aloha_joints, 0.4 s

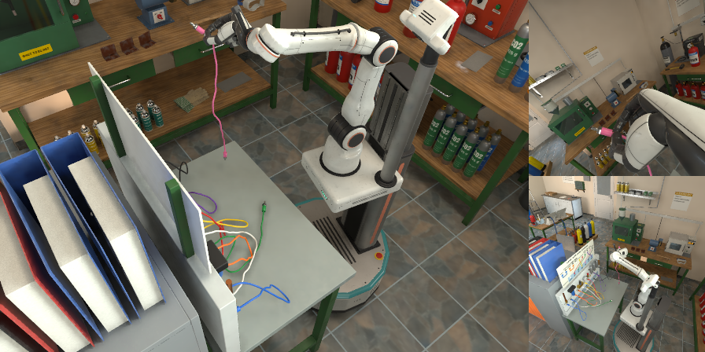R joints -3 -14 93 -100 103 117, 515 -233 656, 71 -55 -44, -61 -80 0, 0, tips 23 56 156, 26 75 158, 9 64 89, -14 61 79, -31 59 72. Torso joints 540. Base. Camera 831 953 1409, -26 -58 -77, -92 39 1
[-0.055, -0.249, 1.618, -1.749, 1.795, 2.048, 0.00, 0.023, 0.056, 0.156, 0.026, 0.075, 0.158, 0.009, 0.064, 0.089, -0.014, 0.061, 0.079, -0.031, 0.059, 0.072, 0.540, 0.000, 0.000, 0.000]

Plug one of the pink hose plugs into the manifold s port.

[-0.055, -0.249, 1.618, -1.749, 1.795, 2.047, 0.00, 0.026, 0.073, 0.147, 0.030, 0.059, 0.149, 0.009, 0.064, 0.089, -0.015, 0.062, 0.079, -0.030, 0.059, 0.073, 0.540, 0.000, 0.000, 0.000]
